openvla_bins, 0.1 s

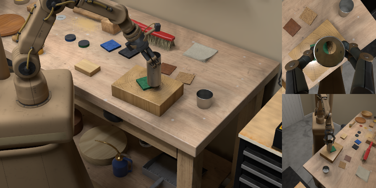R 43 -121 1635, 52 59 62, 26 58 -77, 43, tips 0 -29 122, 10 28 123, -10 30 123. Camera 1986, -3 -78 -62

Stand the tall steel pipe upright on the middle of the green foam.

122 125 135 128 124 125 70 128 128 128 128 128 128 128 128 128
